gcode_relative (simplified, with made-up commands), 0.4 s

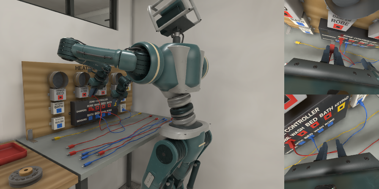R 541 -7 950, 56 -10 -82, -18 -98 -1, 28. L 525 193 1036, 56 10 -82, 18 -98 0, 14. Base. Camera -494 762 1188, 70 -70 -13, -71 -71 2

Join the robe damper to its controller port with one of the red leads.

T1 G91 G1 X18.1 Y-93.0 Z-10.7 A-0.1 B0.0 C-15.8 S27.8
T2 G91 G1 X31.8 Y-3.2 Z0.1 A0.0 B0.0 C0.0 S0.0
